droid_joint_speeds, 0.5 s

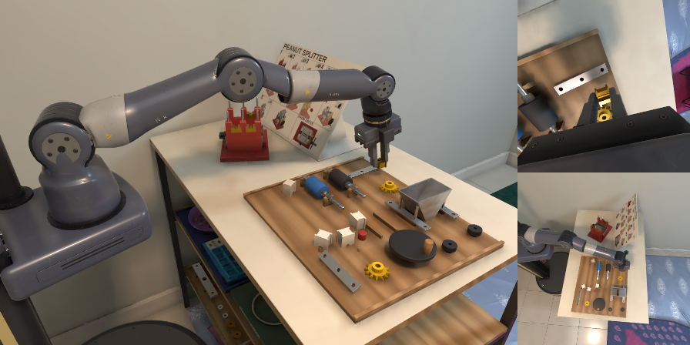R joints 24 82 14 3 73 -97, 737 -288 910, 21 -4 -98, 93 -29 21, 23. Torso joints 550. Base. Camera -90 -789 1423, 54 67 -51, 76 -65 -3

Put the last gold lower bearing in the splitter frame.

[-0.10, -0.36, 0.38, -0.01, 0.03, -0.11, 1.00, 0.000, 0.001, 0.000, 0.000]
